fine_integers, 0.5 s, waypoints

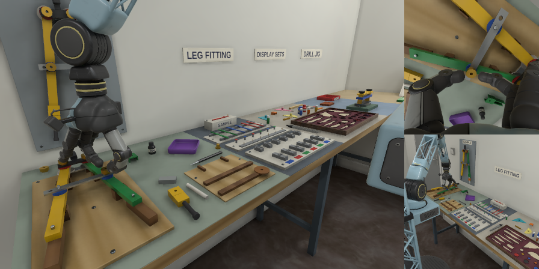R 641 406 64, 4 1 -100, 95 32 4, 26, tips 0 -26 158, 30 122 160, 0 24 160, -30 125 157. Camera 140 532 297, 71 -63 -33, -67 -74 -4
64144,40583,6399,18212,25323,529,2642,0,-2617,15806,3034,12151,15985,0,2355,16020,-3034,12455,15696

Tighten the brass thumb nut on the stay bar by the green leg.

64199,40583,5569,9306,29874,547,2639,0,-2618,15737,3034,12606,15536,0,2365,16011,-3034,12432,15758
